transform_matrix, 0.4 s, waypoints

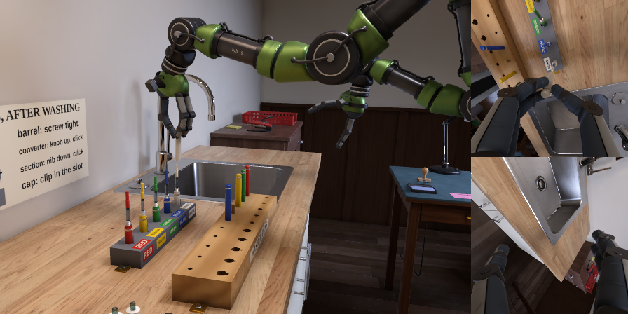R 392 -339 201, 67 -27 -70, 64 -27 72, 126, tips 0 -75 146, 12 74 147, -12 74 147. L 724 114 222, -12 3 -99, 93 -33 -13, 3, tips 0 10 145, 12 -10 146, -12 -10 147. Base. Camera 306 1034 365, 27 -94 -20, -96 -28 2
right matrix: 0.377 0.644 0.666 0.392 0.926 -0.265 -0.268 -0.339 0.004 0.718 -0.696 0.201; gripper: 0.126; thumb: 0.000 -0.075 0.146; index: 0.012 0.074 0.147; middle: -0.012 0.074 0.147
left matrix: 0.335 0.934 -0.123 0.724 0.942 -0.333 0.032 0.114 -0.011 -0.126 -0.992 0.222; gripper: 0.003; thumb: 0.000 0.010 0.145; index: 0.012 -0.010 0.146; middle: -0.012 -0.010 0.147
base: 0.000 0.000 0.000

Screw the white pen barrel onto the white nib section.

right matrix: 0.377 0.643 0.666 0.393 0.926 -0.265 -0.268 -0.338 0.005 0.718 -0.696 0.201
left matrix: 0.336 0.935 -0.117 0.727 0.942 -0.335 0.028 0.120 -0.013 -0.120 -0.993 0.202; gripper: 0.001; thumb: 0.000 0.006 0.144; index: 0.012 -0.006 0.145; middle: -0.012 -0.007 0.145
